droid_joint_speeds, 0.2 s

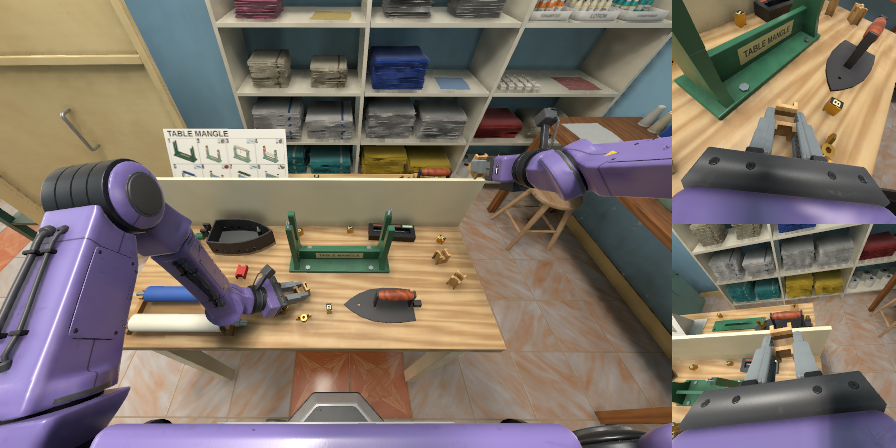R joints 166 23 -10 115 120 -8 35, 604 -350 345, 82 9 -57, 11 -99 0, 27. L joints 111 8 3 117 -77 62 154, 432 104 32, 41 -71 -57, -87 -50 0, 27. Torso joints 833. Base. Head 0 50. Camera 127 0 704, 64 0 -77, 0 -100 0

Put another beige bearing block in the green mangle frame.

[0.00, 0.00, -0.01, 0.01, 0.01, -0.02, 0.00, 0.82, 0.57, -0.09, -0.01, 0.41, 0.18, -0.07, 0.18, 1.00, 0.003, 0.000, 0.000, 0.00, 0.00, 0.00]
